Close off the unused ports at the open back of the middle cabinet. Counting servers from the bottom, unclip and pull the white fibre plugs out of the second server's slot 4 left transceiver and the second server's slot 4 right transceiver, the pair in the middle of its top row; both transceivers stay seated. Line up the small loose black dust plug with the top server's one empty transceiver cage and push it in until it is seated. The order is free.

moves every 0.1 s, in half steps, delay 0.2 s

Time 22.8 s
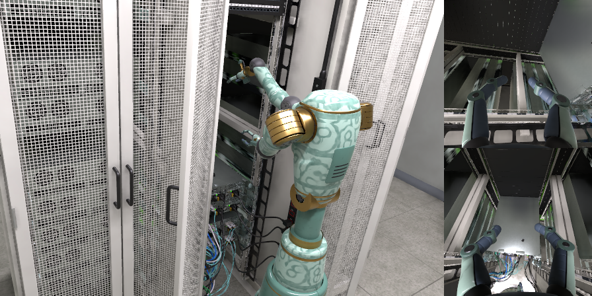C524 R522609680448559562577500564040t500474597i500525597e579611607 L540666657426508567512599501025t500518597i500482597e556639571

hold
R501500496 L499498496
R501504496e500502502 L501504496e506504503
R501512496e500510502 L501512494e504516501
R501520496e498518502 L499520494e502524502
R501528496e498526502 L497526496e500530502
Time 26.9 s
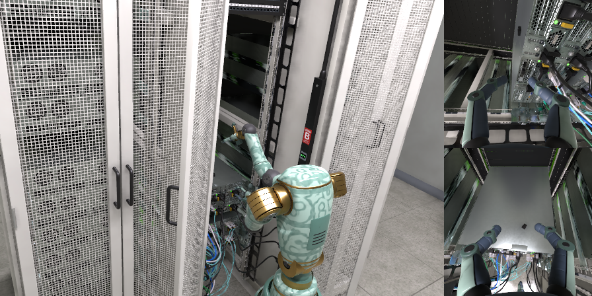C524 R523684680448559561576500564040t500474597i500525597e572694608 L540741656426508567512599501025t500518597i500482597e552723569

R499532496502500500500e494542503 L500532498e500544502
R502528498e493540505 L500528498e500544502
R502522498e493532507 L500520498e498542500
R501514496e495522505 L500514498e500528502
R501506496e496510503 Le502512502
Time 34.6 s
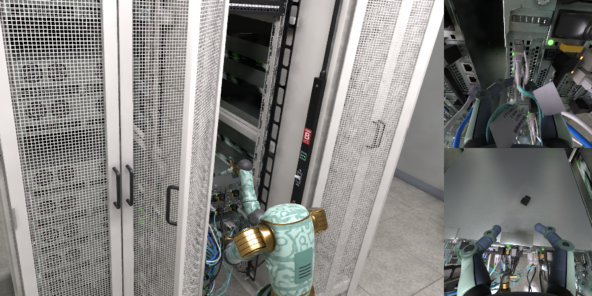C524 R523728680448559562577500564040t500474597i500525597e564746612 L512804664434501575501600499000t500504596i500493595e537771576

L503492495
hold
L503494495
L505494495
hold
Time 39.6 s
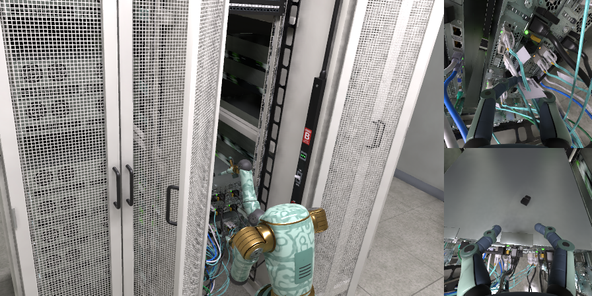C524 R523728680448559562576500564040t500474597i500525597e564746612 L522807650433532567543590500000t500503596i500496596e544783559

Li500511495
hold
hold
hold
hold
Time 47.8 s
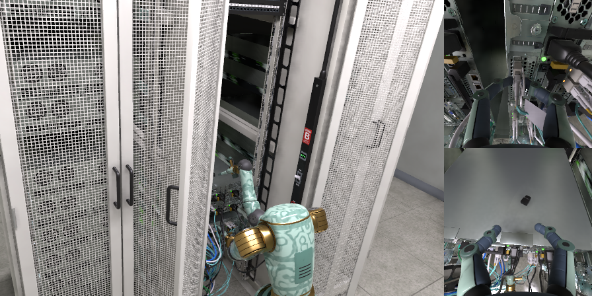C524 R523728680448559562576500564040t500474597i500525597e564746612 L517804666434501575501600499009t500510594i500490595e542768580

L514494472i500503500
L514494472
L509496481t500497499i500501500
hold
Li500498500
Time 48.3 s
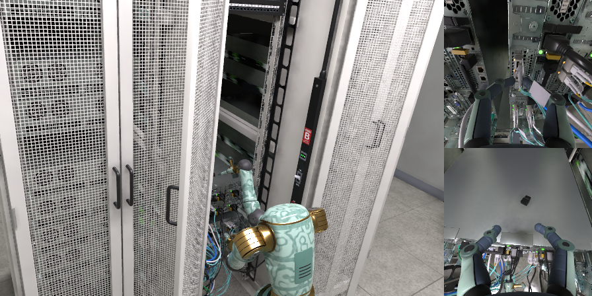C524 R523728680448559562576500564040t500474597i500525597e564746612 L520804660434502575501600498007t500510595i500492595e540775572

Lt500500502i500501502
hold
Lt500499502i500502501
Lt500497501i500505500
Lt500496500i500505500
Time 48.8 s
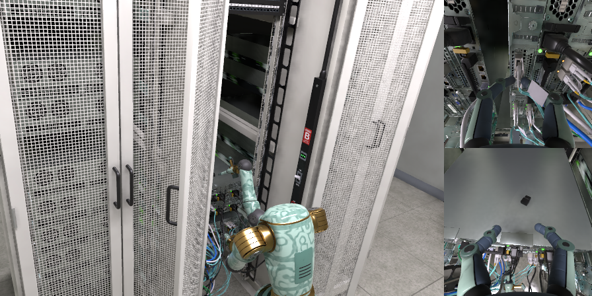C524 R523728680448559562576500564040t500474597i500525597e564746612 L521804660434501575501600499005t500509596i500493597e540776571

Lt500495500i500505500
Lt500495498i500506497
Lt500488494i500517490
Lt500482490i500525483
Lt500482490i500525483
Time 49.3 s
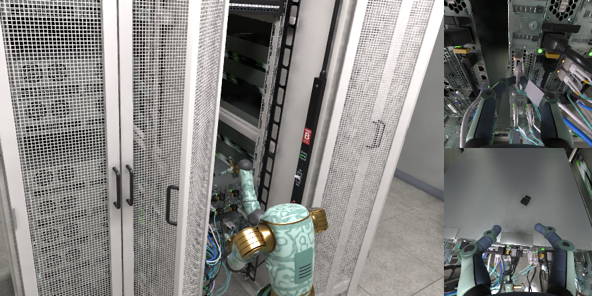C524 R523728680448559562576500564040t500474597i500525597e564746612 L521804660434501575501600499000t500506597i500495597e540776571

Lt500483490
L501494496
L503492494
L507494489
L510494483502500498500
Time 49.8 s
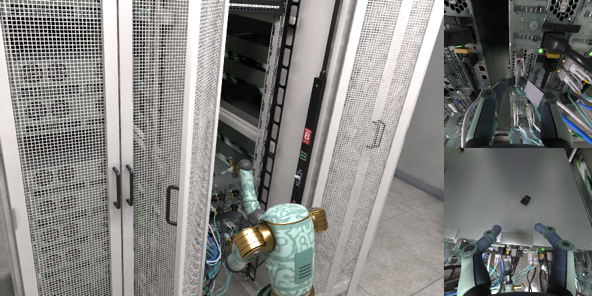C524 R523728680448559562576500564040t500474597i500525597e564746612 L521803660434501575501600499000t500504596i500495597e540776570

L512496482501498492500
L512500484500496486500
L514500486500498482500
L512500486499498480500
L509502489499496480500
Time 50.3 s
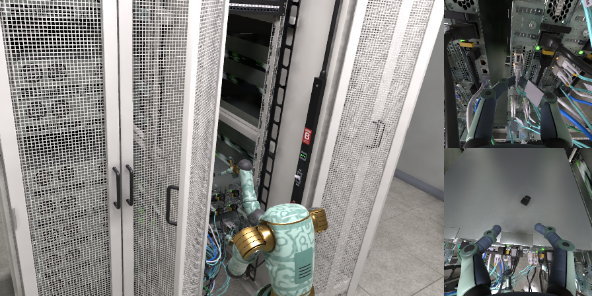C524 R523728680448559562576500564040t500474597i500525597e564746612 L524803656433507574509600499000t500504596i500495597e540779566

L507504493500494482500
L507504495500494482500
L507504493499494480500
L505506495499494480500
L506506497500494482500
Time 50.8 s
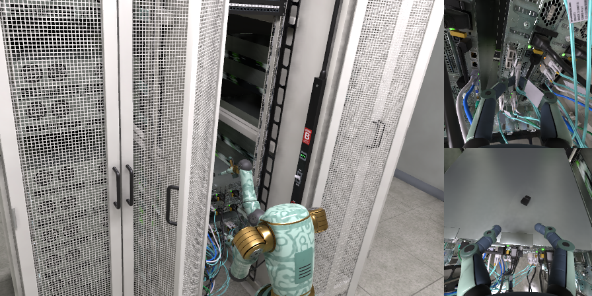C524 R523728680448559562577500564040t500474597i500525597e564746612 L526805654433520571527596499000t500504596i500495597e543781563

L506506497500494482500
L504506497500492484500
L502502498499496490500
hold
hold
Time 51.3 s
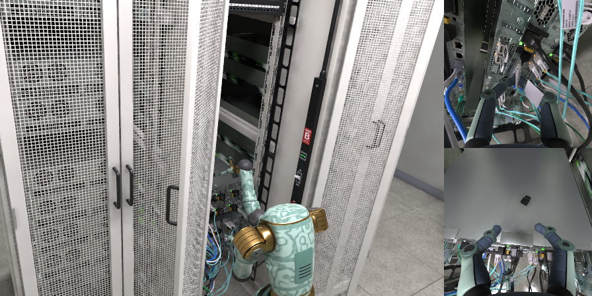C524 R523728680448559562577500564040t500474597i500525597e564746612 L527807653433532567543590500000t500504596i500495597e547781563

hold
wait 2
L500496498
hold
hold
L502498498499496492500i500524484
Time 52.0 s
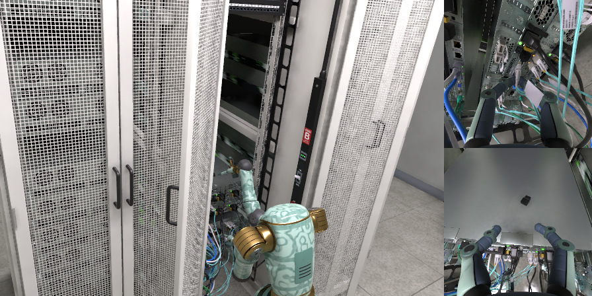C524 R523728680448559562577500564040t500474597i500525597e564746612 L527807653433532567543590500000t500504596i500495597e547781563

R500498500 L504498497496492482500t500496498i500512494
R497502506502494502500 L506498497493492481500t500521503i500484503
R494508515503488504500e515502522 L508498497494492483500t500539501i500463501
R487514526503484504500e525502535 L509496495494492485500t500538498i500459499e501496508
R483516535503478506500e530498542 L511496494494494487500t500522497i500472497e495498507
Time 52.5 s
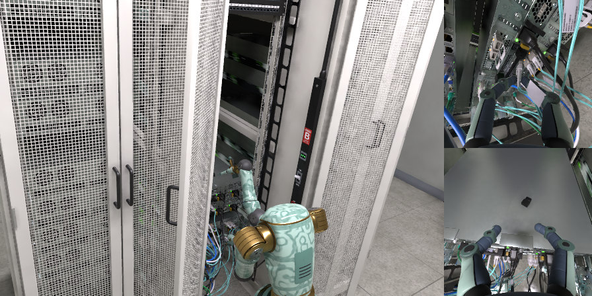C524 R522728681445558561574500567040t500474597i500525597e564746612 L528807652434542562553585499014t500515599i500490599e549781563

R481518539505474505500e532492544 L513494494496494488500e499498506
R483518539505476505500i500501500e532486542 L515492492497494490500e501496506
R483518539505476505500 L513492492497496492500i500499499e501496504
R481518539505474505500 L513490494497498496500e499498504
R481518537503476506500 L513488494e494500503
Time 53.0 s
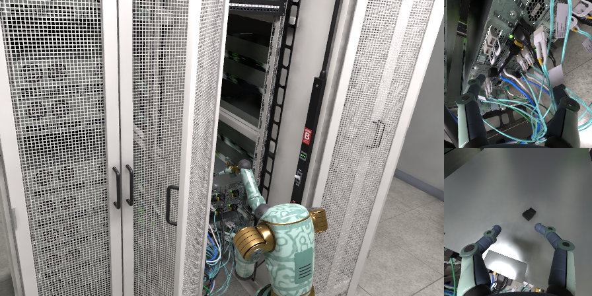C524 R516734692430552548557500582041t500474597i500526597e573744624 L531806651436553556563577499079t500546597i500455597e549780564

R483518537505476505500t500499499 L509486495e494500503
R486514530505480503500 L507488495e496500503
R492510517503488504500 L505492495
R497504505500494502500 L504494497
hold
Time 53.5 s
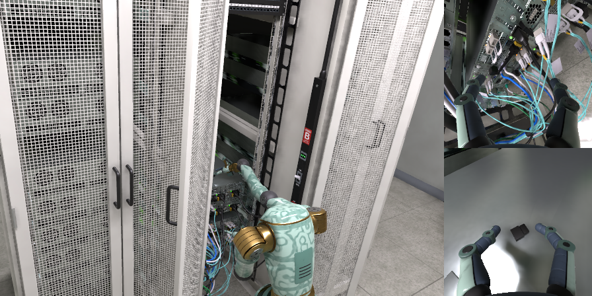C524 R512738701420548535540500592042t500473596i500526597e577732631 L534804650436554555564577499079t500546597i500455597e549780564

hold
hold
hold
hold
hold
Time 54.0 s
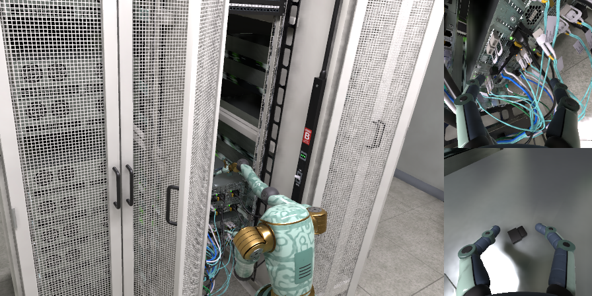C524 R511739702419548534539500592042t500473596i500526597e578728633 L534804650436554555564577499079t500546597i500455597e549781564

hold
hold
hold
R501508492t500501500
R501518490i500499500
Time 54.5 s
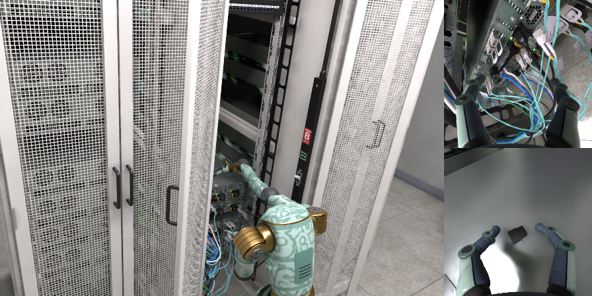C524 R511739702419548534539500592042t500473596i500526597e578728633 L534804650436554555564577499079t500546597i500455597e549781564

R501516492t500505500i500492499
R501508496t500501500i500499500
R501504496t500506500i500492499
Rt500499500i500502500
R503498494t500499500
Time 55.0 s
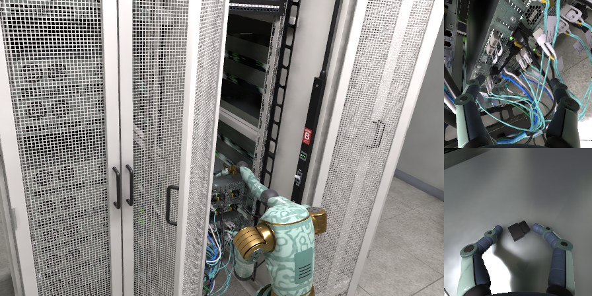C524 R511743702419548534539500592034t500476596i500522596e578731632 L534804650436554555564577499079t500546597i500455597e549781564

Rt500504501i500496501
Rt500505500i500496500
Rt500505500i500495500
Rt500505500i500495500
Rt500505500
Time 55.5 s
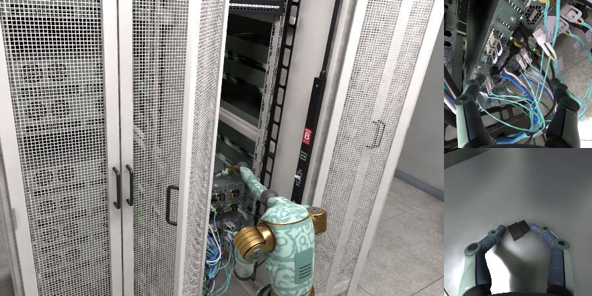C524 R511743702419548534539500592027t500480596i500519597e578731632 L534804650436554555564577499079t500546597i500455597e549781564

Rt500505500i500495500
Rt500504499i500493498
Rt500508497i500486495
Rt500513495i500481492
R503492495
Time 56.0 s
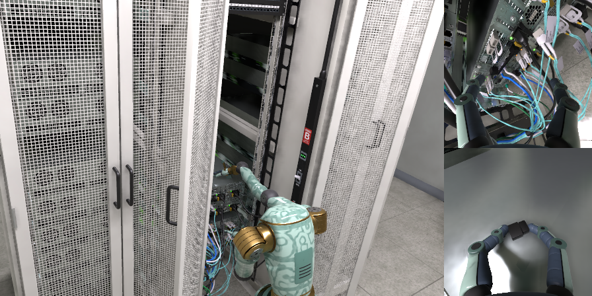C524 R511743702419548534539500592022t500484597i500516597e578731632 L534804650436554555564577499079t500546597i500455597e549780564

R503488495t500514495i500482493
R501484494
R501482494
hold
hold
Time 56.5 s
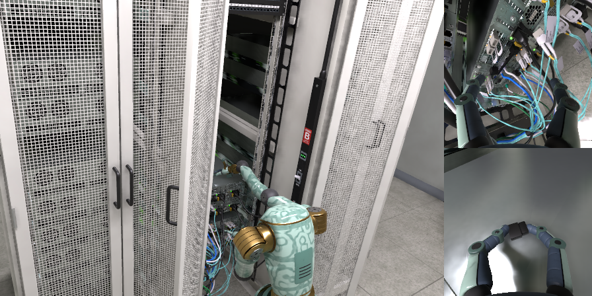C524 R511740701419548534539500592019t500485596i500514596e577730632 L534804650436554555564577499079t500546597i500455597e549781564

hold
R505498489502510500500
R506498483502520500500
R505498477500532500500
R506498471500544500500
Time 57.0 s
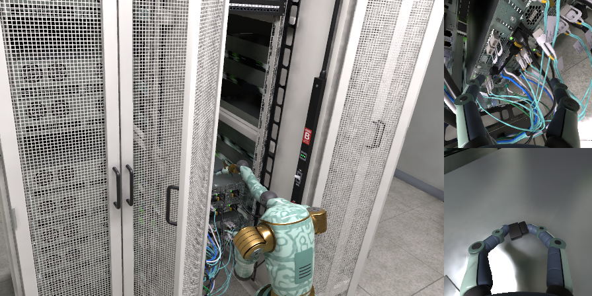C524 R512740701421548539544499590019t500485596i500514596e577733631 L534804650436554555564577498079t500546597i500455597e549780564

R506498469500548502500
R506498471502548502500e490538469
R506498473502548500500e500528482
R506498473500548500500e498516486
R506498471500548502500e497506490
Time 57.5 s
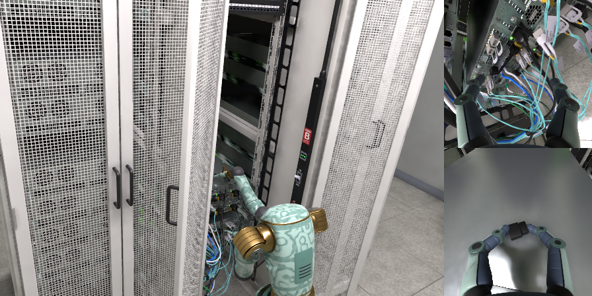C524 R513740694443547568576499565019t500485596i500514596e572748621 L534804650436554555564577499079t500546597i500455597e549780564

R506498473500546502500e495498495
R507498475500546502500e492490499
R504498473500548500500e488480504
R506498473500548500500e484470502
R507496475502548502500e475464493
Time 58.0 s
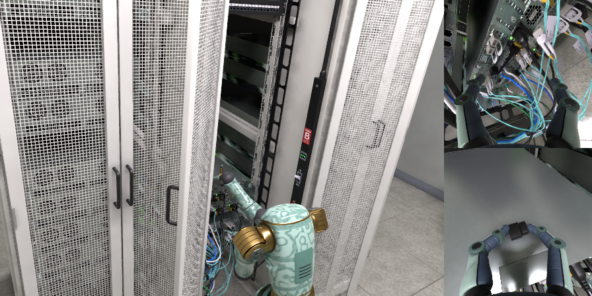C524 R515740687478546586597500525019t500485596i500514596e571750618 L534804650436554555564577499079t500546597i500455597e549780564

R507496475502548502500
R505498475500546500500
R505498479500538500500
R506500483500526500500
R505508491500514500500
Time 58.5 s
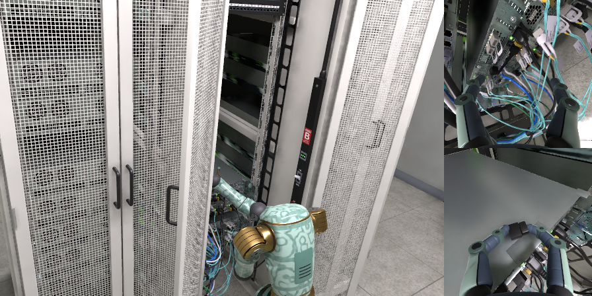C524 R517739681520545587597500477019t500485596i500514596e562738615 L534804650436554555564577499079t500546597i500455597e549780564

R503514495
R502512498
R502506500t500510496i500486495
R504502497t500503499i500495499
R504500497t500499500i500501500
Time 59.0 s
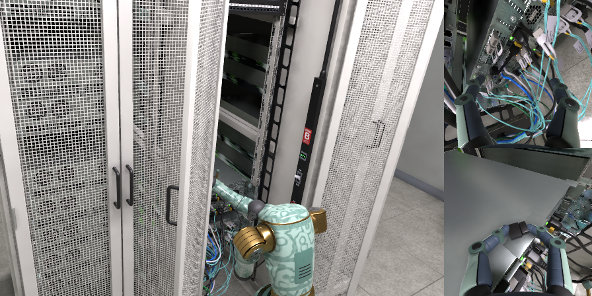C524 R517742680526545585596500471019t500485596i500514596e561736614 L534804650436554555564577499079t500546597i500455597e549780564

Rt500497500i500503500
Rt500496500i500505500
Rt500493500i500507500
Rt500495500i500505500
hold
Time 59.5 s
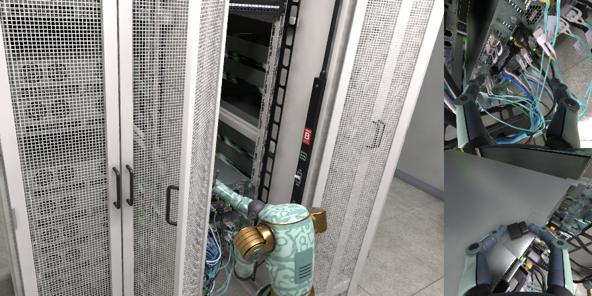C524 R517742680526545585596500471027t500480597i500519597e561736614 L534804650436554555564577499079t500546597i500455597e549780564

R504496497
R504490497
R504482497500498502500
R504480497498492502500
R504482497494482501500t500501500
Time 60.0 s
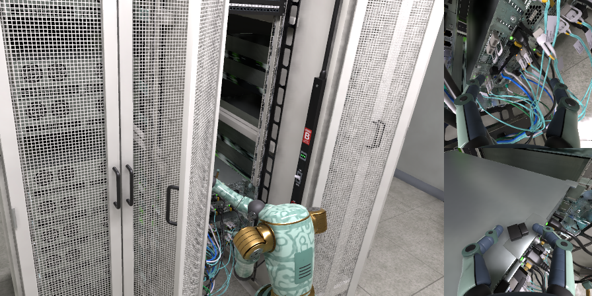C524 R518741680525545585596500472035t500476597i500522597e561736614 L534804650436554555564577499079t500546597i500455597e549780564

R504486499490468497500
R506492499489456491500e534540524
R508496499488450489500e538538527
R508498499486446490500e533532520
R508496499486446490500e528522516
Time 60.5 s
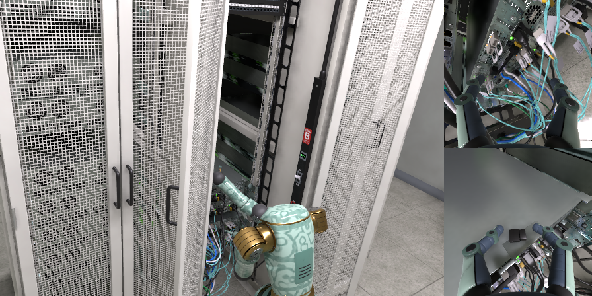C524 R518738680503552585600495500034t500477597i500522597e566743617 L534804650436554555564577499079t500546597i500455597e549780564

R506496499488448489500t500502500i500498500e527514519
R506498499488448489500t500501500i500499500
R506498501486448490500t500502500i500498500
R506498501486448490500t500500499i500499500
R506498501486448490500
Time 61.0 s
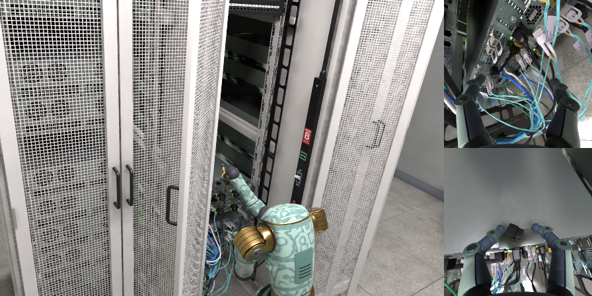C524 R519738680468564570586489549032t500478597i500522597e574749623 L534804650436554555564577498079t500546597i500455597e549781564

R504498501488446489500
R504496499488446489500t500501500i500498500
R504498499486448490500t500500501i500500501
R504498501486448490500i500499500
R504498501488448489500i500501500
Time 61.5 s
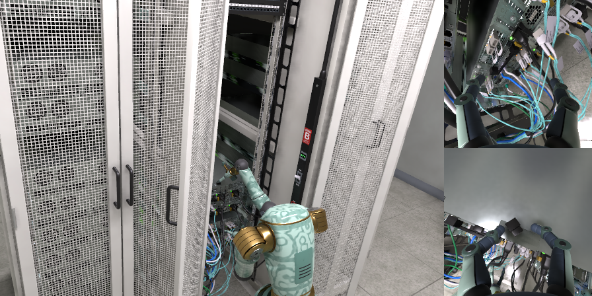C524 R520738680445576535546492589030t500479596i500520597e579744629 L534804650436554555564577499079t500546597i500455597e549780564

R504498499488450489500t500501500
R504496499491458491500
R502496498493470495500
R502498498495484497500
hold
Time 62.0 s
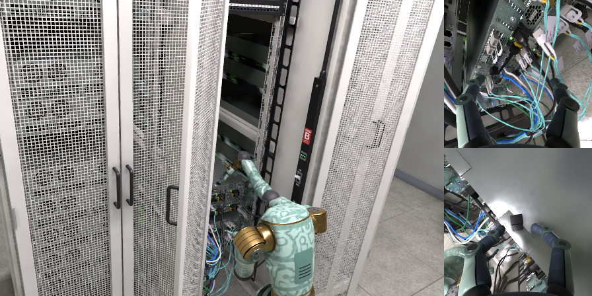C524 R521738680443582505507499600031t500479597i500521597e580733633 L534804650436554555564577499079t500546597i500455597e549780564

Ri500499500
hold
hold
hold
R500500498
R500500500
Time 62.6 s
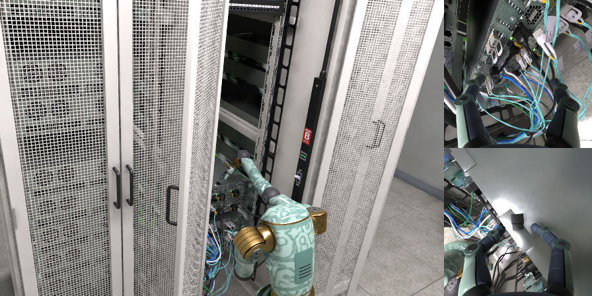C524 R521738680444583501503500600030t500479597i500520597e579729634 L534804650436554555564577499079t500546597i500455597e549781564

hold
hold
hold
R499510496t500504499i500495499
R499520494t500512497i500484495
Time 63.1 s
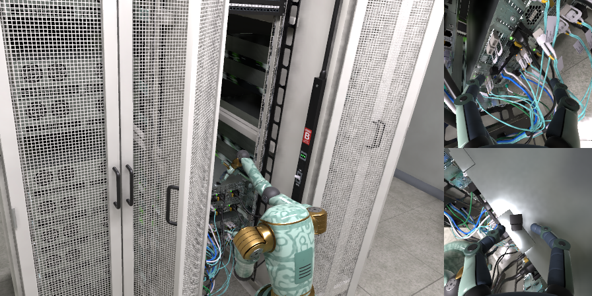C524 R520738681444583502503500600030t500479597i500520597e579728634 L534804650436554555564577499079t500546597i500455597e549781564

R499518494500498500500t500503499i500496499
R499510496t500511497i500485495
Rt500498502i500504503
R501500496t500499501i500500501
Rt500505498i500492497
